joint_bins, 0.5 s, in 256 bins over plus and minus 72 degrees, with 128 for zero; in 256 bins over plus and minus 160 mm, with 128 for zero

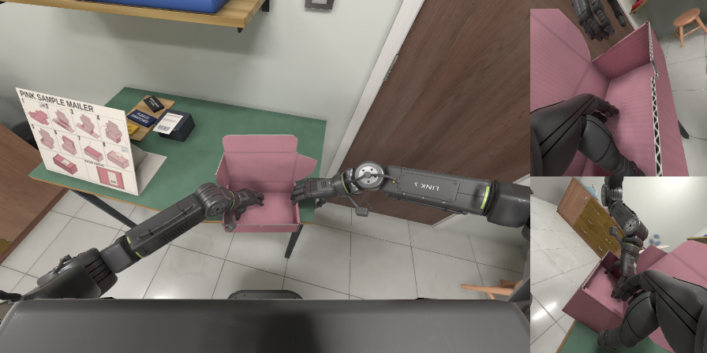R joints 62 59 -97 109 -66 29 115, 398 -123 877, 2 23 -97, 9 97 23, 57, tips 13 5 105, 18 74 105, 4 74 105, -10 73 102, -24 75 92. L joints 19 34 -54 105 36 -51 -2, 414 52 792, 1 -1 -100, -59 81 -2, 81, tips 12 10 103, 18 -87 105, 4 -91 103, -11 -90 102, -24 -88 86. Torso joints 781. Base. Head 0 56. Camera 120 -1 1439, 56 0 -83, 0 -100 0

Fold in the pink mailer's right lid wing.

88 134 169 110 191 139 65 189 128 128 128 128 128 128 128 128 128 128 128 128 128 128 128 128 128 128 128 128 128 128 255 128 128 128 128 128 128 128 128 128 128 128 128 128 128 128 128 128 128 128 128 128
